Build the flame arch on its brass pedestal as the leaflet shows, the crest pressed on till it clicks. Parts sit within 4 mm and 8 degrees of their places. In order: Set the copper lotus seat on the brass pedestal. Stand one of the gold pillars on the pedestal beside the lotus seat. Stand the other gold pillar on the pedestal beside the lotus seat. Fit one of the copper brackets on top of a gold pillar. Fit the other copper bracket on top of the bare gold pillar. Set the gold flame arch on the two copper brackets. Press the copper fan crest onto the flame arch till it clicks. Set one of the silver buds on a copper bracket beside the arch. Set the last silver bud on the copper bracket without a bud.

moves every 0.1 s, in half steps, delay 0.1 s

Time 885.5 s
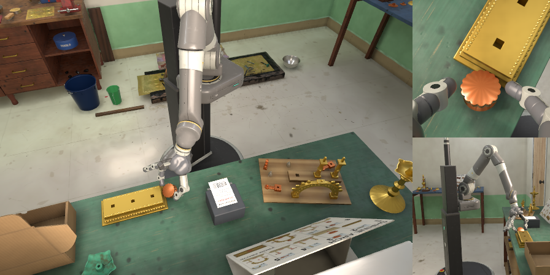C546 R462728401467589468431501572067t500454676i530625657m500544678r470624657e492579469

Rt500512500m500488500
Rt500504499i500499501m500494499r500499501
Rt500509498i500494505m500487497r500494505
Rt500514496i500493506m500478493r500493506
Rt500516496i500492506m500477493r500492506
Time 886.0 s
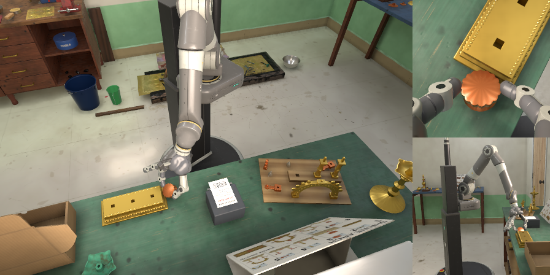C546 R462728401468589468431501572051t500461676i530622660m500535678r470621660e492579469

Rt500517496i500492506m500476493r500492506
Ri500492506r500492506
Ri500492505r500492505
Ri500492505r500492505
Ri500492505r500492505
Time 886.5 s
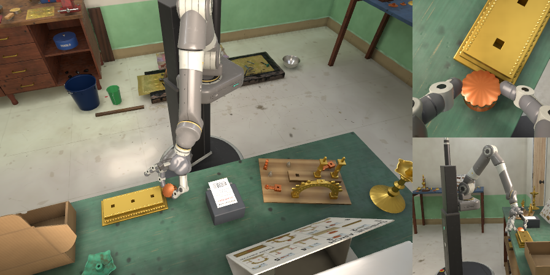C546 R462728401467589468431501572049t500462675i530609669m500535678r470609669e492579469

R500496500i500492505r500492505
R500490500i500492505r500492505
R500486500
R498484501
R498480501
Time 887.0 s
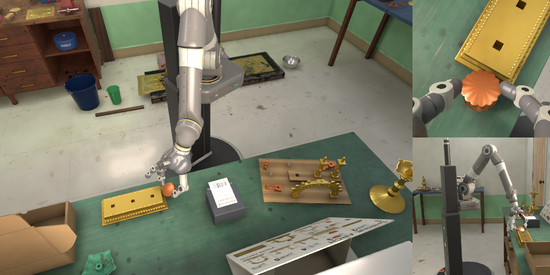C546 R462726401467589468431501572049t500462675i530599675m500535678r470599675e491578470

R500476500
R500470500500502500500
R493464498497504502500
R473464490492508509500
R454470485486514518500
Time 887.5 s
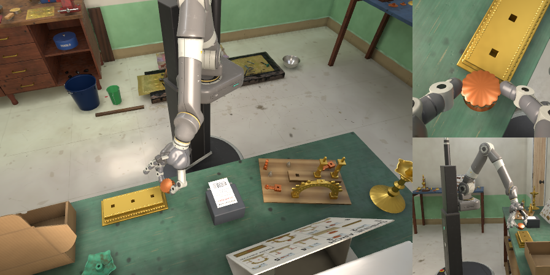C546 R461717400465588467433501574049t500462675i530598676m500535678r470598676e491574476

R441476477481518524500
R435482473479520528500e516520468
R433488473480520530500
R434492472480520530500
R444496474483518527500
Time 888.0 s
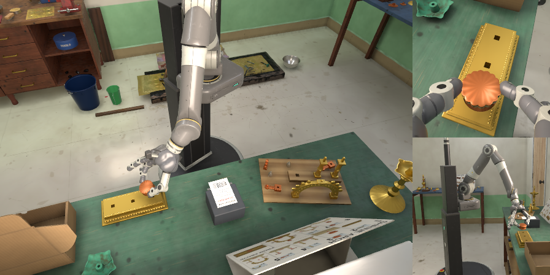C546 R442712394440570462447501585049t500462675i530598676m500535678r470598676e496577470

R451502477485516524500
R457512482488514521500
R468520487490510517500
R482524493496506511500
R494524499
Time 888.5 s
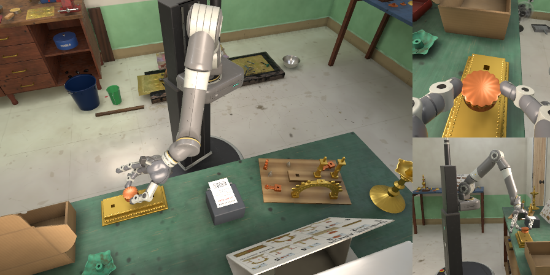C546 R430715389424553464458501591049t500462675i530598676m500535678r470598676e499589457

R499514498
R500504500
hold
hold
hold
R501504502498500501500
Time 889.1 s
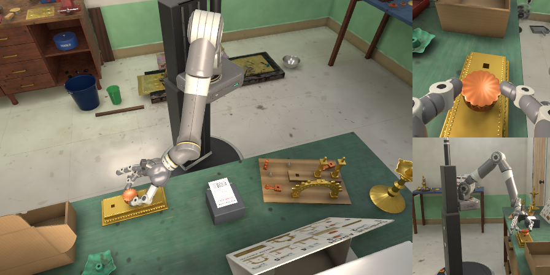C546 R430717389423552464458501591049t500462675i530598676m500535678r470598676e500592454

R504508502497500502500
R504510502
R501508502
R500508500
R500510500
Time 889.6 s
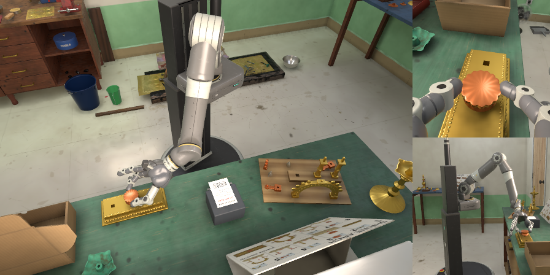C546 R430719389422551463458502591049t500462675i530598676m500535678r470598676e500594452

R500510500
R500508500
R500508500e492506496
R500508500
hold
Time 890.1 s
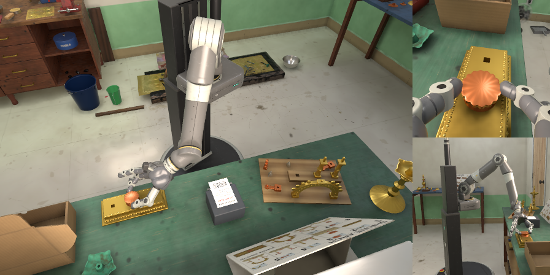C546 R430722389422551463458501591049t500462675i530598676m500535678r470598676e500596451

hold
hold
R501502502t500512498i500500499m500482496
Rt500504499i500500499m500494499
Rt500499500i500501500m500501500
R500502500t500498500i500501500m500502500
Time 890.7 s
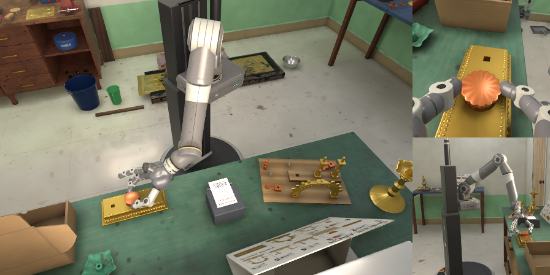C546 R430723389422551463458501591050t500462676i530597675m500535678r470598676e500597450

Rt500497500m500503500
Rt500496500m500504500
Rt500493500i500513493m500507500r500513492
Ri500519488r500520487
Rt500496500i500518488r500520487
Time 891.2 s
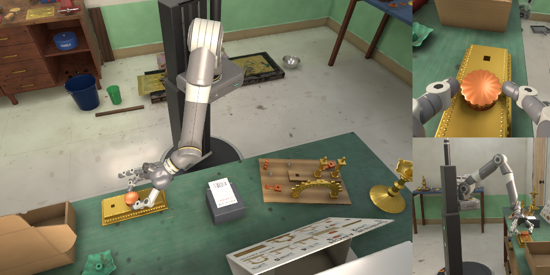C546 R430723389422551463458501591060t500457676i530602674m500540678r470600674e499597450

Ri500508493r500515489
Ri500506495r500508493
Ri500505496r500505496
Ri500505496r500503497
Ri500505496r500503497
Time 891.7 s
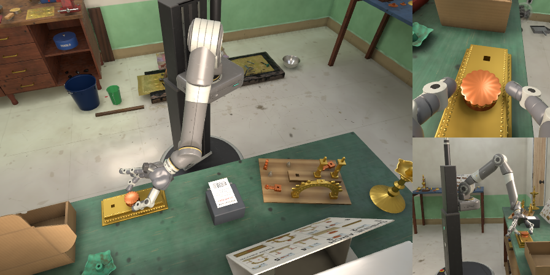C546 R430723389422551463458501591067t500454676i530615665m500544678r470621661e499597450

Ri500505495r500504496
Rt500504500i500506495m500496500r500503497
R501494502t500512500m500488500r500504496
R504486502
R506478501t500501500i500503497m500499500
